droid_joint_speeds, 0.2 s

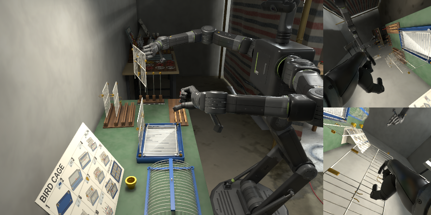R joints 104 39 -113 62 14 36 3, 704 -175 426, 94 31 -15, -32 95 0, 23, tips 16 20 107, 17 72 108, 6 45 62, -10 43 56, -22 42 51. L joints 90 77 -92 93 -21 49 26, 515 300 348, 85 -39 -36, 42 91 1, 28, tips 16 -17 106, 16 -77 108, 6 -44 74, -10 -40 66, -21 -39 59. Torso joints 379. Base. Camera 568 1143 752, 0 -90 -44, -100 1 -2

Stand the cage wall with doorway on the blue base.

[0.03, 0.07, 0.00, 0.10, 0.00, -0.03, -0.01, 0.92, 0.000, 0.000, 0.000, 0.000, 0.000, 0.000, 0.000, 0.000, 0.000, 0.000, 0.000, 0.000, 0.000, 0.000, 0.000, 0.02, 0.05, 0.00, 0.09, -0.03, -0.03, 0.03, 0.70, 0.000, 0.000, 0.000, 0.000, 0.000, 0.000, 0.000, 0.000, 0.000, 0.000, 0.000, 0.000, 0.000, 0.000, 0.000, 0.000, 0.005, 0.003, 0.00]
